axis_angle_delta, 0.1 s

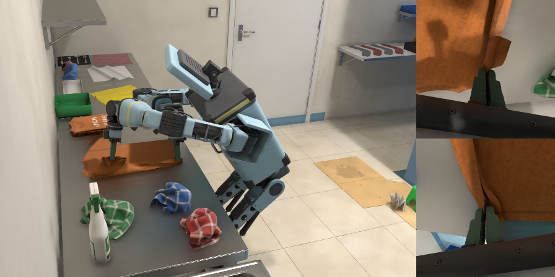R 316 88 935, 0 39 -92, 1 -92 -39, 5. L 604 83 982, 19 26 -95, 0 96 27, 3. Base. Camera 715 1669 1887, -29 -84 -46, -95 31 3

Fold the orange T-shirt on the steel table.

right position: -0.1 -0.7 0.1; rotation: 1.00 -0.01 0.00 3.6; gripper: 0.7
left position: 0.0 -2.1 -0.1; rotation: 0.84 -0.49 -0.22 2.3; gripper: 0.1
base: 0.0 0.0 0.0
